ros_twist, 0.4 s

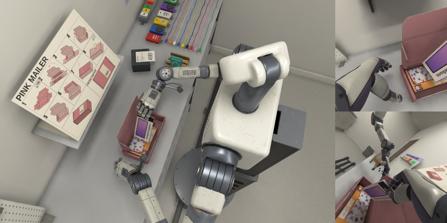R 415 -36 971, 22 51 -83, -4 86 52, 3, tips 15 38 124, 21 57 125, 4 56 125, -13 54 121, -27 53 109. L 417 189 887, 1 -44 -90, -100 -5 2, 87, tips 15 4 124, 21 -98 125, 4 -98 125, -13 -98 121, -28 -98 106. Base. Camera 164 412 2122, 13 -40 -91, -94 -33 1

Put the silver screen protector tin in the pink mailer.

right_twist: {linear: {x: 0.015, y: 0.091, z: -0.086}, angular: {x: 0.05, y: -0.03, z: 0.17}}
right_gripper: {position: 0.000}
right_thumb: {thumb_x: -0.003, thumb_y: 0.000, thumb_z: 0.002}
right_index: {index_x: 0.000, index_y: 0.000, index_z: 0.000}
right_middle: {middle_x: 0.000, middle_y: 0.000, middle_z: 0.000}
right_ring: {ring_x: 0.000, ring_y: 0.000, ring_z: 0.000}
right_little: {little_x: 0.000, little_y: 0.000, little_z: 0.000}
left_twist: {linear: {x: 0.000, y: 0.000, z: 0.000}, angular: {x: 0.00, y: 0.00, z: 0.00}}
left_gripper: {position: 0.087}
left_thumb: {thumb_x: 0.000, thumb_y: 0.000, thumb_z: 0.000}
left_index: {index_x: 0.000, index_y: 0.000, index_z: 0.000}
left_middle: {middle_x: 0.000, middle_y: 0.000, middle_z: 0.000}
left_ring: {ring_x: 0.000, ring_y: 0.000, ring_z: 0.000}
left_little: {little_x: 0.000, little_y: 0.000, little_z: 0.000}
cmd_vel: {linear: {x: 0.000, y: 0.000}, angular: {z: 0.000}}
